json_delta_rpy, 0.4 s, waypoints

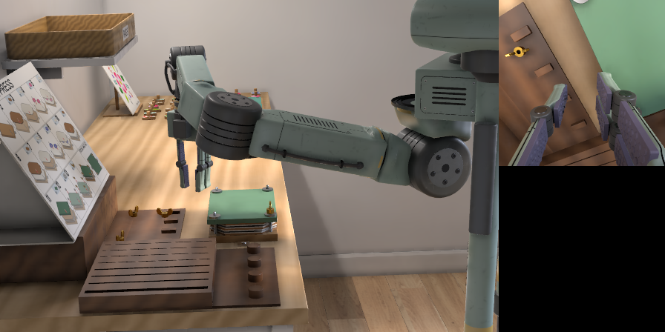R 734 -49 102, 0 1 -100, -100 -1 0, 31. Base. Camera -134 1379 587, 44 -86 -27, -89 -45 -3

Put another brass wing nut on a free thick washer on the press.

{"arm": {"position": {"x": 162.2, "y": -6.7, "z": -45.3}, "rotation": {"roll": -0.3, "pitch": -0.2, "yaw": 1.9}}, "base": {"forward": 0.0, "left": 0.1, "turn_left": 0.0}}
